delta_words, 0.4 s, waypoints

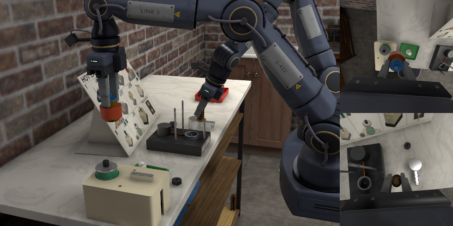R 91 463 1284, -39 90 16, 38 0 92, 23. L -155 283 893, 0 100 0, 34 0 94, 35. Base. Camera 555, -1 34 94, 100 3 0

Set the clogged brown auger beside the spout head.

R right 34 down 14 away 90 cw 3 close 21 L up 1 close 35 B500500500
